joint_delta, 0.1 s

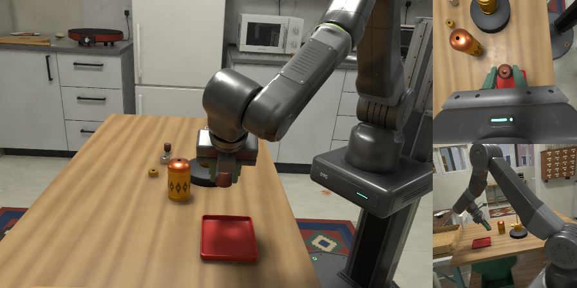R joints -11 50 71 -18 81 -35, 598 -21 113, -29 -38 -88, -80 60 0, 34. Torso joints 443. Camera 991 470 452, -55 -74 -39, -81 58 6

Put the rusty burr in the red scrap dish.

R470550461512495527466
